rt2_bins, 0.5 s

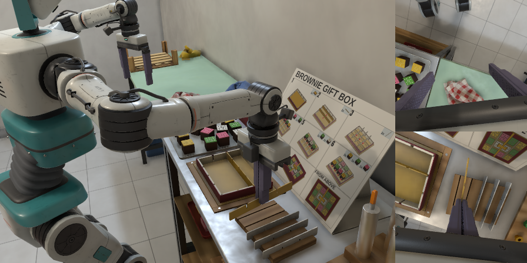R 263 -616 73, 0 0 -100, -25 -97 0, 1. L 435 67 196, 0 0 -100, 0 100 0, 128. Base. Camera -307 -999 620, 62 64 -47, 69 -72 -8

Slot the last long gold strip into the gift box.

0 143 165 134 128 126 202 255 128 128 128 128 128 128 0 128 128 128
